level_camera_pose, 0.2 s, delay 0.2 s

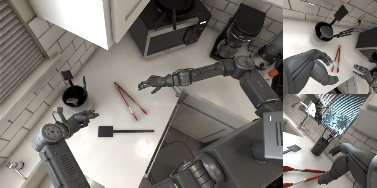R 109 804 387, -52 85 -10, -85 -52 2, 73, tips 13 -4 105, 20 82 105, 5 83 106, -9 34 56, -18 32 50. L -122 682 211, 88 28 39, 44 -80 -40, 40, tips 13 -13 104, 20 -66 105, 5 -66 105, -9 -34 56, -18 -32 50. Camera 965, 9 91 41, 99 -10 0
R527701347448585490415448502073t500500500i500500500m500500500r500500500l500500500 L469670303588528539544420460040t500500500i500500500m500500500r500500500l500500500

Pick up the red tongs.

R518714343464592515412472461074i500501501m500499500 L471663312590531531544438435040l501500499
